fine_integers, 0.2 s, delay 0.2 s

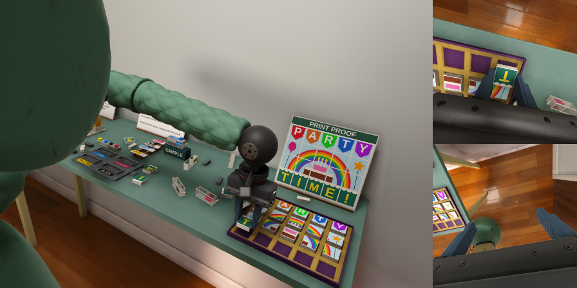R 697 -508 293, 0 0 -100, 0 -100 0, 110. L 589 -12 45, -1 0 -100, 0 100 0, 35. Base. Camera 56 -213 511, 79 45 -42, 52 -85 7
69710,-50784,29346,-31384,5,29,11000,58881,-1197,4464,43,-31336,-6,3541,0,0,0

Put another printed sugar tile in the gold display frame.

69710,-50775,29350,-31383,4,31,11000,58900,-1062,4431,50,-31336,-10,3133,2,5,1
